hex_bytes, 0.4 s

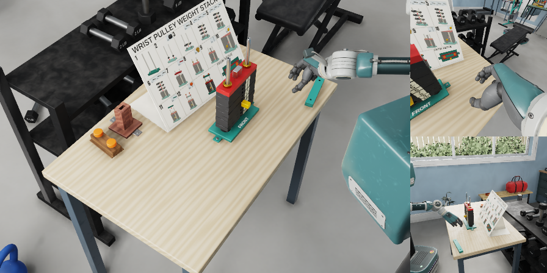R 288 988 1114, -47 88 3, 5 -1 100, 45, tips 15 17 124, 24 76 125, 6 78 125, -10 40 66, -21 39 60. Base. Camera 1108, 0 75 67, 100 0 0

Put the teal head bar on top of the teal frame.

6929B572895869F4F6A0F8068467FA7FB7D67F97FB7D47F9800800800800800800800800800
